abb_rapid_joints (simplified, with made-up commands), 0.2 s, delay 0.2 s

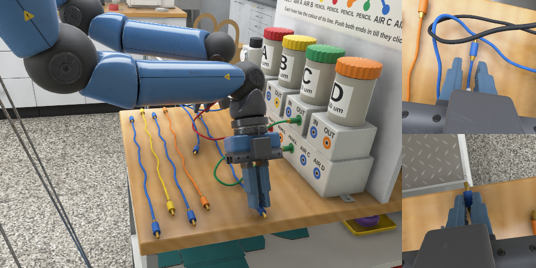R joints -10 19 66 -31 -91 101, 538 -251 29, 1 -53 -85, -100 -1 0, 11. L joints -22 24 63 -30 -98 111, 539 148 52, 0 53 -85, 100 0 0, 21. Torso joints 831. Base. Camera 286 -693 415, 26 85 -46, 96 -27 5
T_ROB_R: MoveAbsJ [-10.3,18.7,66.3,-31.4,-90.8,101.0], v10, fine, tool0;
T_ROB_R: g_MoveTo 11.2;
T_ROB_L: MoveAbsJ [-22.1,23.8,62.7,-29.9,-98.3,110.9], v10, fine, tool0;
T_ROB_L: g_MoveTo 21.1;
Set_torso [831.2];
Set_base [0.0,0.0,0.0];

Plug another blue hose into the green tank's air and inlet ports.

T_ROB_R: MoveAbsJ [-10.3,18.7,66.1,-31.5,-90.7,101.1], v10, fine, tool0;
T_ROB_R: g_MoveTo 0.0;
T_ROB_L: MoveAbsJ [-21.8,23.7,62.4,-30.0,-97.8,110.6], v10, fine, tool0;
Set_base [-0.1,0.0,0.0];
